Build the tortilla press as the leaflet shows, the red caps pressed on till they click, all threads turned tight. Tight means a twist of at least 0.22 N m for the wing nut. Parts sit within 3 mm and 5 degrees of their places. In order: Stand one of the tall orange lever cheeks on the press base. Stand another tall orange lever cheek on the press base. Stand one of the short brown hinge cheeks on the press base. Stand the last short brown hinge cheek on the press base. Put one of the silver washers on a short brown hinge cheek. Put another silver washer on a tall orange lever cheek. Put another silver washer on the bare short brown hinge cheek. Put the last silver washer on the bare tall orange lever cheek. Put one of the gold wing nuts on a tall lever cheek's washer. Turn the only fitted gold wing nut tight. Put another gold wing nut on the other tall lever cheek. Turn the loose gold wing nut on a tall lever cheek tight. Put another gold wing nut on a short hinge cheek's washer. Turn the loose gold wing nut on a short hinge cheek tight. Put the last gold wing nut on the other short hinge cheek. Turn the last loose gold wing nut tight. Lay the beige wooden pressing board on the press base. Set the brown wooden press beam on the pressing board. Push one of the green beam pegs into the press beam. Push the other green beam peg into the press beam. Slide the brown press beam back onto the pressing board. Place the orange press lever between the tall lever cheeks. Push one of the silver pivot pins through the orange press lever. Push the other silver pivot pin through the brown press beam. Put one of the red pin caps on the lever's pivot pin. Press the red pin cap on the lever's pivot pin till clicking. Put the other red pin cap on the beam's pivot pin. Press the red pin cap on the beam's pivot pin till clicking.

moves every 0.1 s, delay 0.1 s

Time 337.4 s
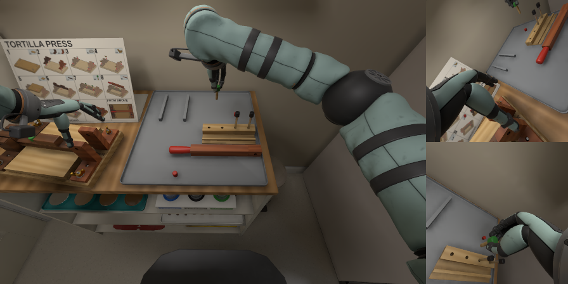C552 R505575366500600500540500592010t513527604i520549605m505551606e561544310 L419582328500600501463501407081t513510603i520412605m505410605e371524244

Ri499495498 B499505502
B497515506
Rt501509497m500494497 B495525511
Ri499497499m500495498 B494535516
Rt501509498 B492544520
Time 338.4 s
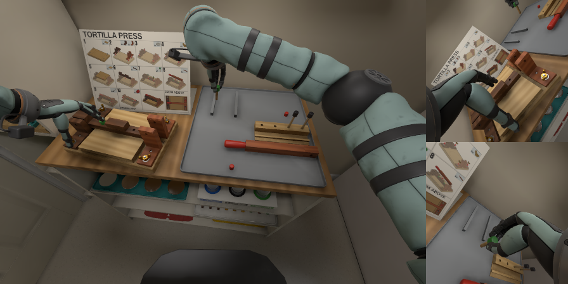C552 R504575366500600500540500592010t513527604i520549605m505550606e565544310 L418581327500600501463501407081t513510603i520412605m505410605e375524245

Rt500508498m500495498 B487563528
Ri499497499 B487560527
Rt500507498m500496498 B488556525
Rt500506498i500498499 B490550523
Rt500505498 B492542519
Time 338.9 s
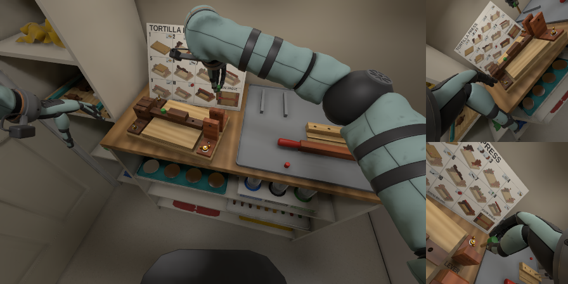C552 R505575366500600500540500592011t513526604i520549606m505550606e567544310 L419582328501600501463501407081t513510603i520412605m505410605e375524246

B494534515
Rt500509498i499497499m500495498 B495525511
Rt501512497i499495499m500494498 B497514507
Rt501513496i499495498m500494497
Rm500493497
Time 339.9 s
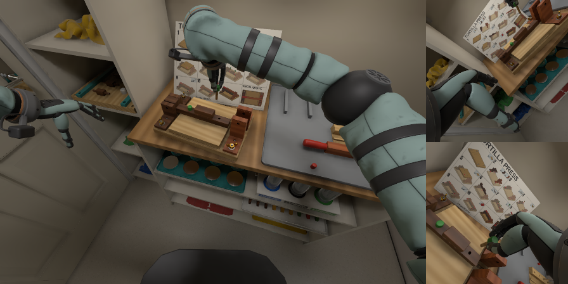C552 R505575366500600500540500592010t513527604i520548605m506550605e561544310 L418582328500600501463501407081t513510603i520412605m505410605e371524244

Rt501512496
hold
Ri499496499
R501501498t501511497
R502510498
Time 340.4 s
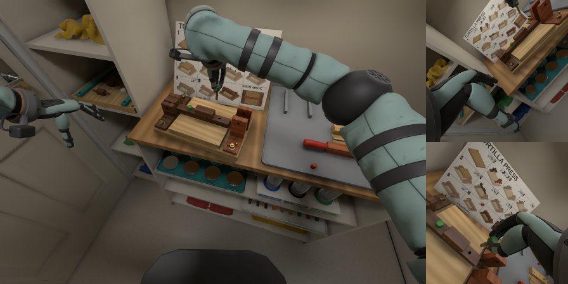C552 R505575366500600500540500592010t513527604i520549605m506551605e561544310 L419581328500600501463501407081t513510603i520412605m505410605e371524244

R504521498
R507531499
R507534499t501510497m499494497
R506528498
R504519498
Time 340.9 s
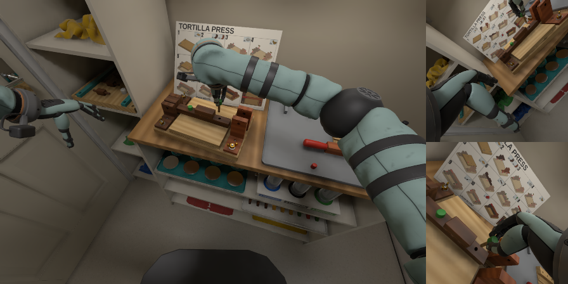C552 R507590366500600500540500592010t513527604i520549605m506550605e564552310 L419581328500600501463501407081t513510603i520412605m505410605e371524244

R502508498
hold
hold
hold
R501499499501501500500
R501500499502501501500
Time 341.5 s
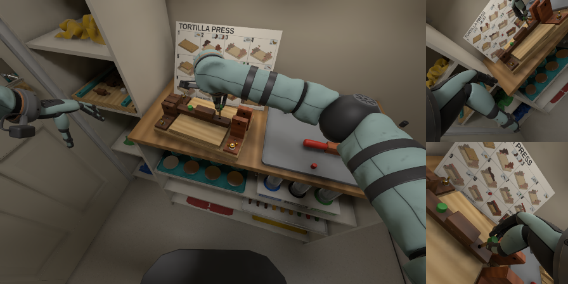C552 R508594366500600500540500592010t513527604i520549605m505550605e565556310 L419582328501600501463501407081t513510603i520412605m505410605e371524244

R501502498502500501500
R502502498
R502502498501500500500
R501502499
R501502499
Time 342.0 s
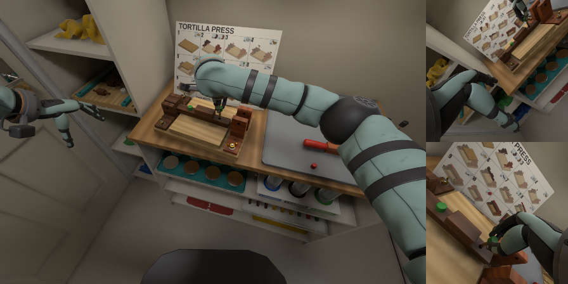C552 R508596365499600502540498591010t513527604i520549605m505550605e566557309 L419581328500600501463501407081t513510603i520412605m505410605e371524244

R501501498
R501501498
R501502499
R501503499
R501504499
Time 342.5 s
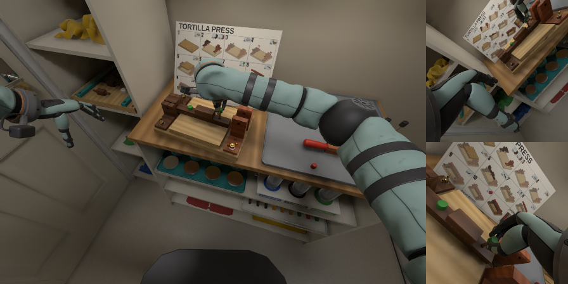C552 R508597365499600503540498591010t513527604i520549605m505550605e566558309 L419581328500600501463501407081t513510603i520412605m505410605e371524244

R501504499
R501503498
R502503498
R502503499t500511497
R501502499
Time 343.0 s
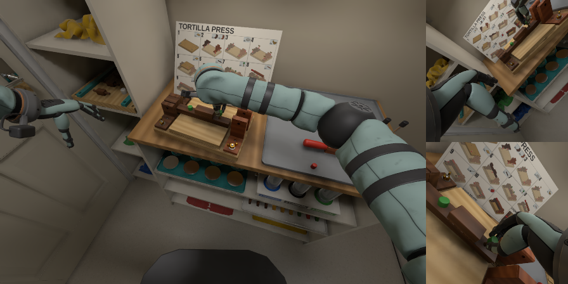C552 R508600365499600503540498591010t513527604i520549605m505550605e566559309 L419581328501600501463501407081t513510603i520412605m505410605e371524244

R501501498
R501501499
R501501499
R501502499t500510497m500494498
R501503499t500509497i499496499
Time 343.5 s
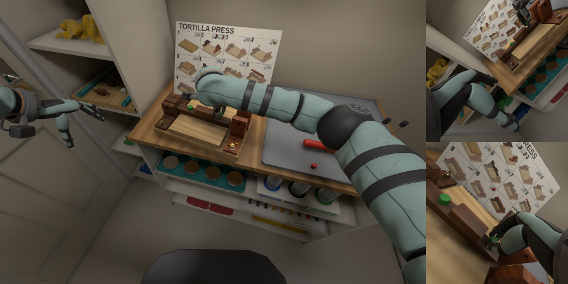C552 R508602365499600502540498591010t513527604i520549605m505551605e566560309 L419581328501600501463501407081t513510603i520412605m505410605e371524244

R501503499
R501504499
R501503498t500508498i499497499
R501501498m500495498
hold
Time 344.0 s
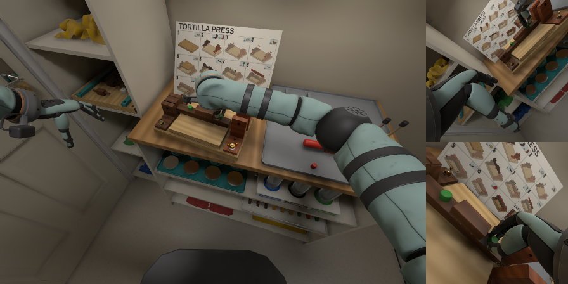C552 R508605365499600502540498591010t513527604i520549606m505551606e566562308 L419581328501600501463501407081t513510603i520412605m505410605e371524244

hold
R502498500
R502498501t500508498
R502498501
hold
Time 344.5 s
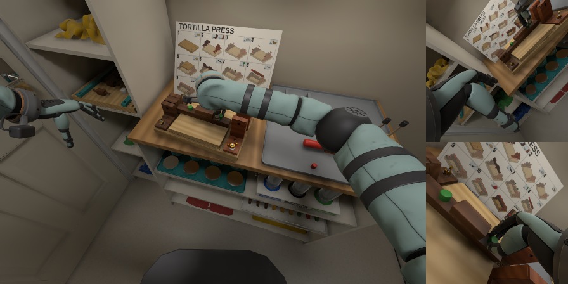C552 R508605366499600502540498591011t513526604i520549606m506551606e566562308 L419581328500600501463501407081t513510603i520412605m505410605e371524244

hold
R510487497t500506498i500498499m500496498
R521474494500499500500t500502500i500499500m500499500
R533464491t500499500i500501500m500501500
R543459488500499500500m500502500
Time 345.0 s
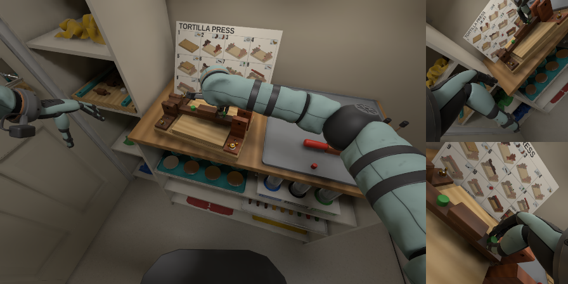C552 R512600365499600503540498592012t513526604i520550606m506550605e571560308 L419582328501600501463501407081t513510603i520412605m505410605e371524244

R550463486499498500500t500494500i500507500m500507500
R555471485499498499500t500489500i500512500m499511500
R558482485t500486500i500516500m500514500
R560490485499499500500t500491500
R561495484498498500500
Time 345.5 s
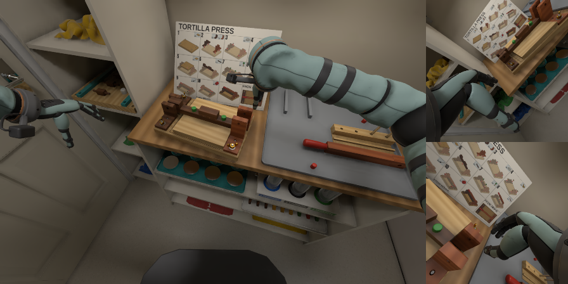C552 R539583358499600503537498593031t513517605i520560606m506561606e597551301 L419581328501600501463501407081t513510603i520412605m505410605e371524244

R561498483m500502500
R561500483499498499500
R561502483
R560506484499498500500
R559511485
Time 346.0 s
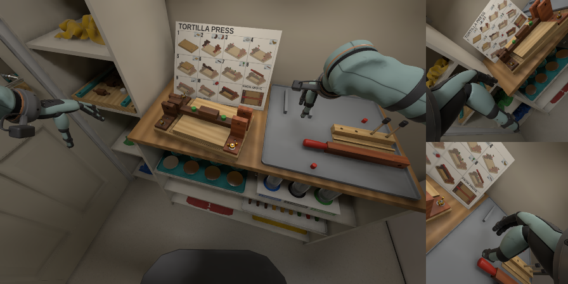C552 R573583349500600501534499594042t513512604i520567606m506567605e622549278 L419581328501600501463501407081t513510603i520412605m505410605e371524244

R557517485499499500500
R555522485500499499500
R554526485500498499500
R553528486
R551529486500499500500
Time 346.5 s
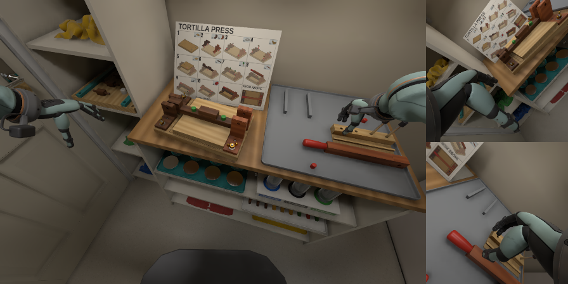C552 R604594341500600501530499595042t513512604i520567606m506567605e633543253 L418581328501600501463501407081t513510603i520412605m505410605e370525244

R547528487500499500500
R532527491500499500500
R516525495
R505514498
R501503499
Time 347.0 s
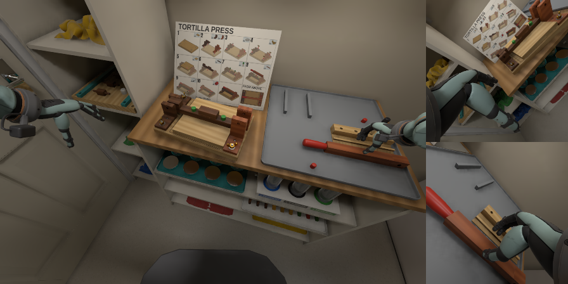C552 R625611336500600500528500596042t513512604i520567606m506567605e635541245 L418581328500600501463501407081t513510603i520412605m505410605e370525245

hold
hold
hold
hold
R498498500
hold
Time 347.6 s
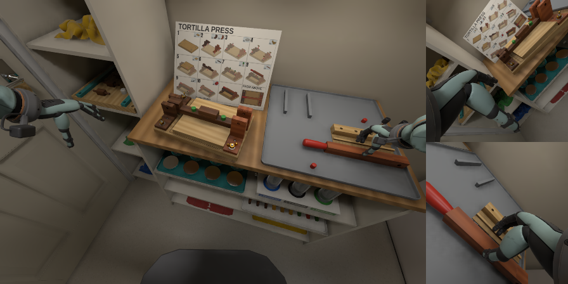C552 R625612336500600500528500596042t513512604i520567606m506567605e635542245 L418581328500600501463501407081t513510603i520412605m505410605e370525245

hold
hold
R489490495500495500500 L511500506t500495501i500506501m500506500
R478481492500490500500 L525501514t500489501i500511501m500511500
R469474490500485500500 L536502522t500488501i500511500m500512500
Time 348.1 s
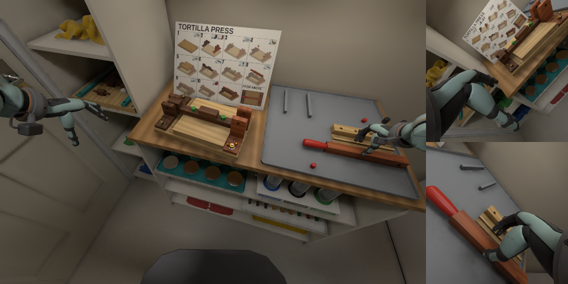C552 R622609335500600500523500597042t513512604i520567606m506567605e635541245 L422582330500600501463501407080t513508604i520416606m505413605e370527247

R461468487500482500500 L544504527t500488500m500512500
R458466486500480500500 L548504529500501500500t500489500i500507499m500512500
R457465485499480501500 L549503529t500497500i501500500m500504500
R458465485499480501500 L550504529t500495500i500504500m500502500
R460467485500481501500 L550504528t500498500i500502500m500502500
